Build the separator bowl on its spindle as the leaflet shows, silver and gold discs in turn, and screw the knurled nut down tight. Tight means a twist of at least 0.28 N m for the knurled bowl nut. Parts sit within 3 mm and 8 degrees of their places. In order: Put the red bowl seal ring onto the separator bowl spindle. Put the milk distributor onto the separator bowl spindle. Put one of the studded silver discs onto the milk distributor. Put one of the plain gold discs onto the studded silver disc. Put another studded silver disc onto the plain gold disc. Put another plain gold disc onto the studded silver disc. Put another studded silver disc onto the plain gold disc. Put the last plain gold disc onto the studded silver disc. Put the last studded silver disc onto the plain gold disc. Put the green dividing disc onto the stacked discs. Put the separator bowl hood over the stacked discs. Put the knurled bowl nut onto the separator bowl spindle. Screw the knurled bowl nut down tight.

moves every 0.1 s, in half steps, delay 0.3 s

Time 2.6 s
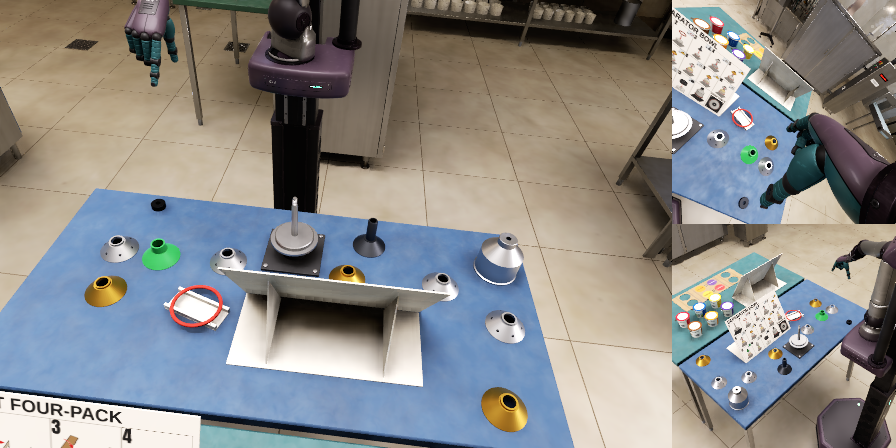C543 R418611480499600500492500400072t515488623i515605624m506543579r490539571l479538564e475521562

R567502446498514493500t500513498i500485494
R588506429496522489500t500511492i500486486
R597518423493528487500t501512484i501487484
R598534424491532485500t501510486i501490490
R589558430491534485500t500511490i501490496
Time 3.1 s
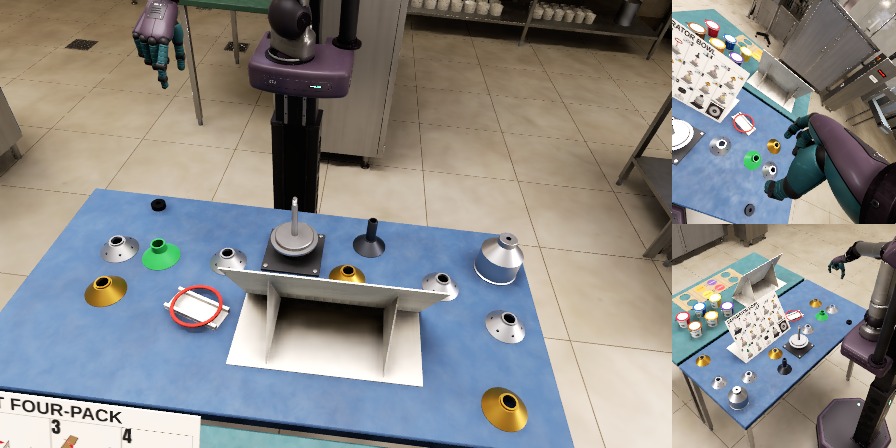C543 R427612472503600499484500401042t515506621i515584618m506544574r490540566l478539559e475521562

R580580435491536483500t500511496i501490499
R569594437489540481500t501511499i501495500
R560602435489540481500t501509500i500495500
R551604431489540481500i500496500
R539606426489540481500t500495499i501496499
